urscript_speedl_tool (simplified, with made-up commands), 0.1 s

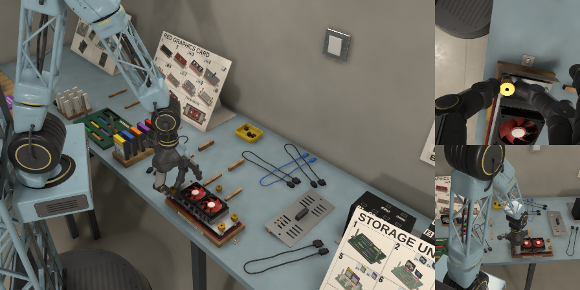R -138 913 970, 0 100 0, 60 -1 80, 16, tips 0 -21 176, 30 96 176, 0 18 177, -30 95 176. Base. Camera 983, 0 61 79, 100 0 0

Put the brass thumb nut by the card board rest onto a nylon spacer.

speedl(in_tool([-0.001, 0.000, -0.009, 0.01, -0.02, 1.04]), a=5)
rq_move(254)
set_thumb([0.000, 0.000, 0.000])
set_index([0.000, 0.000, 0.000])
set_middle([0.000, 0.000, 0.000])
set_ring([0.000, 0.000, 0.000])
set_base([0.000, 0.000, 0.00])
